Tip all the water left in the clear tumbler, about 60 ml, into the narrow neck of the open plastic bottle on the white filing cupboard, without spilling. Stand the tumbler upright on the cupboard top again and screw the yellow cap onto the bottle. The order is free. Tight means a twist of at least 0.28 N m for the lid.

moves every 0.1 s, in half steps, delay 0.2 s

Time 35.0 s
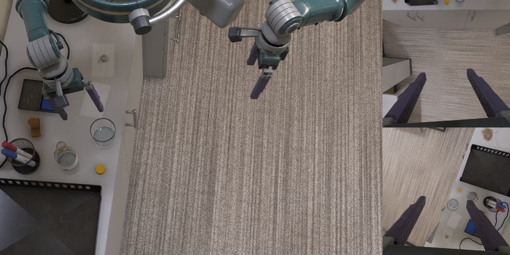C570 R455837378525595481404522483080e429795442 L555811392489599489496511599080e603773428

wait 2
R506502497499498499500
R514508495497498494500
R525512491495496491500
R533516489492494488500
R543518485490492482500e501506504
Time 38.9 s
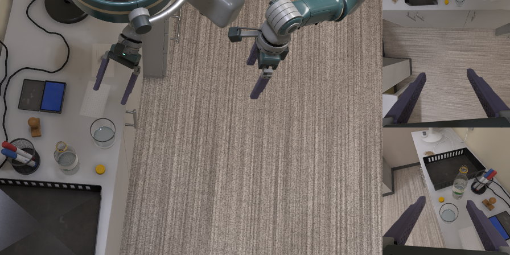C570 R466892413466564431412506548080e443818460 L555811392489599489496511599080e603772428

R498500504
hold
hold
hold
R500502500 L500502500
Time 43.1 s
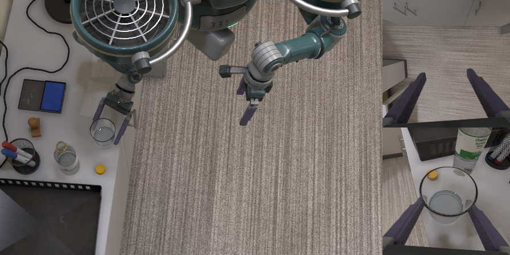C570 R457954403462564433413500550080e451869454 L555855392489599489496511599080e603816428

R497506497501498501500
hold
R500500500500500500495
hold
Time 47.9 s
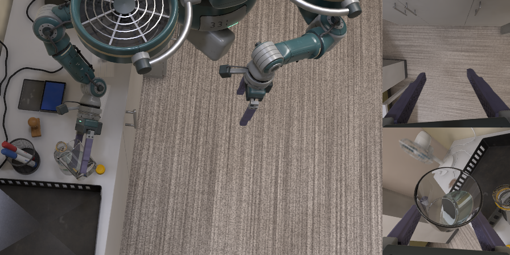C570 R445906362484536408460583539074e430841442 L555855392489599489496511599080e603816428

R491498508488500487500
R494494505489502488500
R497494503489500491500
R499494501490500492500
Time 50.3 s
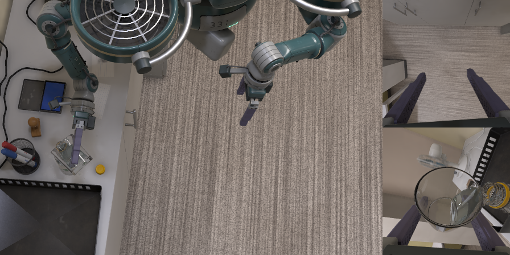C570 R442902364491516402482597517074e431846448 L555855392489599489496511599080e603816428

R500496500
R497496500497500497500
R499496501496500496500
R500496500496500496500
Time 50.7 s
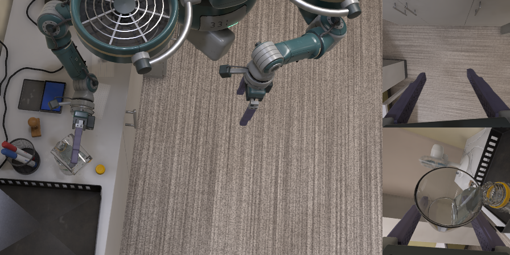C570 R442902364491514401485598515074e431846448 L555855392489599489496511599080e603816428

R500496500497500497500
R499496499495500497500
R499496501495500497500
R499496501496500496500
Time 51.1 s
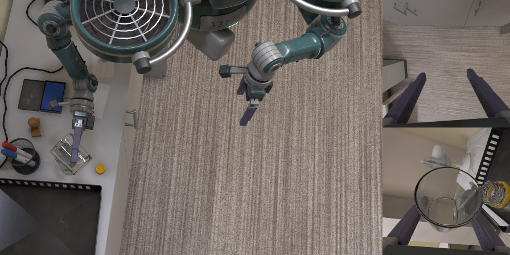C570 R442901364491512401487598513074e432847448 L555855392489599489496511599080e603816428

R499496501496500496500
R499496499496500496500
R500496500496500496500
R499494501496500496500
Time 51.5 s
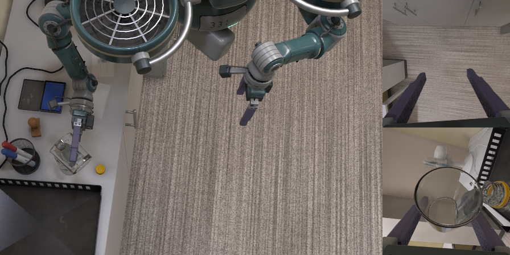C570 R442901365492509401490599510074e432848449 L555855392489599489496511599080e603816428

R499494501495500494500
R499494501495500494500
R499494501495500494500
R497494503493500495500
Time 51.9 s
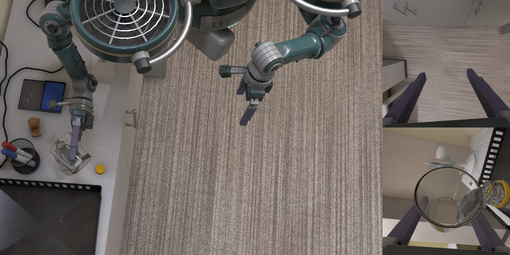C570 R442900365492506400494600506074e432848449 L555855392489599489496511599080e603816428

R497494503493500495500
R499494501495500494500
R497494500495500494500
R496494501495500494500
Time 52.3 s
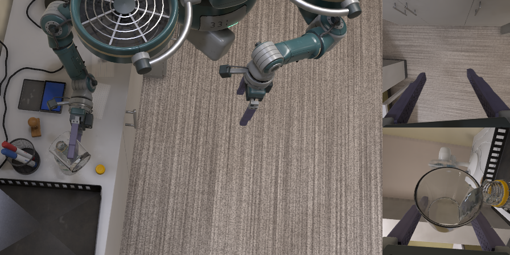C570 R442899365492502400497600502074e433849450 L555855392489599489496511599080e603816428

hold
hold
hold
R499496501495500497500
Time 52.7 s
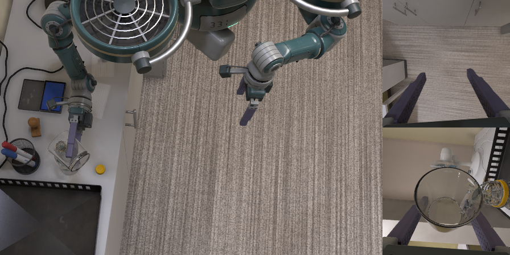C570 R441898366492500400501600500074e433850450 L555855392489599489496511599080e603816428

R497492503492500494500
R496490504491500490500
R496490504489500488500
R494490505488500487500
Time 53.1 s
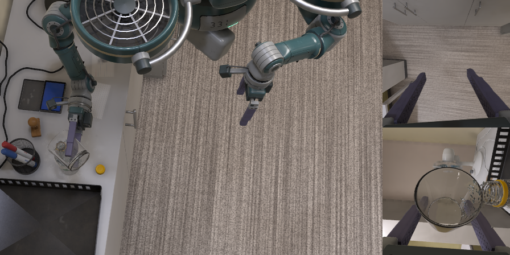C570 R441897366492496400503600496074e434851450 L555855392489599489496511599080e603816428

R494490505485502486500
R493488504486500488500
R496490504486500488500
R496492504493500493500
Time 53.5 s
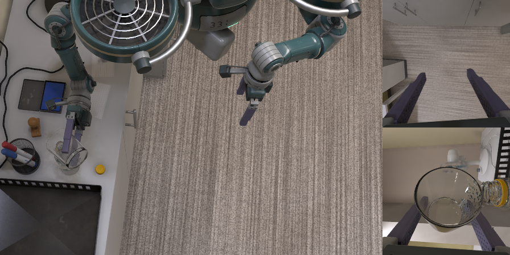C570 R440896367491490401511599489074e435853451 L555855392489599489496511599080e603816428

hold
hold
hold
hold
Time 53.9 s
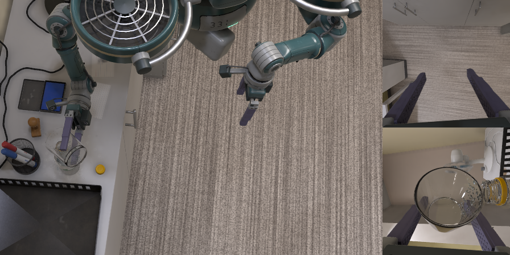C570 R439894368491485402517597483074e436854451 L555855392489599489496511599080e603816428

hold
hold
hold
hold
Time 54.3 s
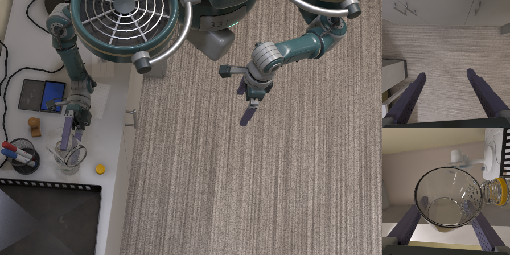C570 R439894368491485402517597483074e436854451 L555855392489599489496511599080e603816428

hold
hold
hold
hold
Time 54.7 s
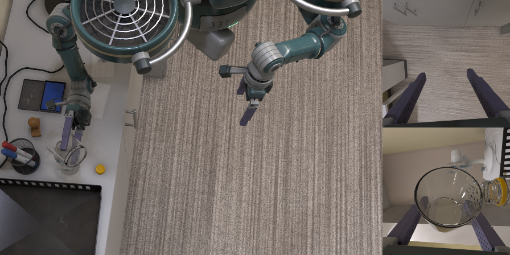C570 R439894368491485402517597483074e436854451 L555855392489599489496511599080e603816428

hold
hold
hold
hold
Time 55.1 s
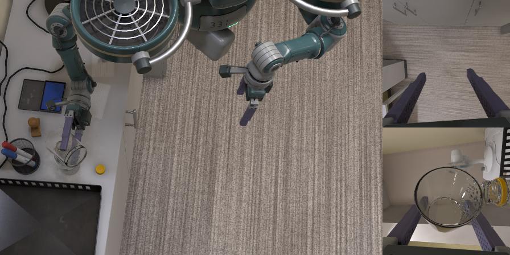C570 R439894368491485402517597483074e436854451 L555855392489599489496511599080e603816428

hold
hold
hold
hold
